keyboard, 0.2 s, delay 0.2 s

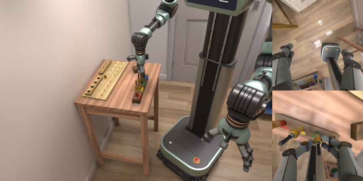R -11 738 1037, 0 100 3, -15 -3 99, 19, tips 0 -19 145, 12 17 146, -12 17 146. L 256 597 374, 0 100 0, -72 0 69, 126, tips 0 75 145, 12 -74 147, -12 -74 147. Base. Camera 850, -4 65 76, 100 6 0

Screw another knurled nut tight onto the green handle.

R> d1 q24 thumb 0 -1 1 index 0 2 0
